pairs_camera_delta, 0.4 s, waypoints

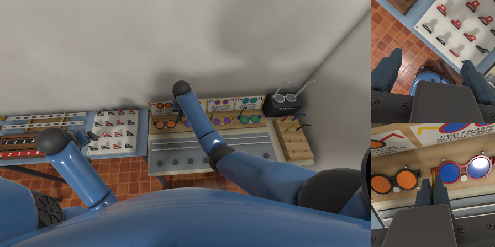R -17 -51 891, 0 39 92, 100 -6 3, 8. L -420 86 685, -22 17 96, 81 -51 28, 94. Base. Camera 856, 0 -47 -88

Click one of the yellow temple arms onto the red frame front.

R: position x=+0 y=+0 z=-1 grip=+15 | L: position x=+0 y=+0 z=-1 | base forward=+0 left=+0 turn_left=+0.0
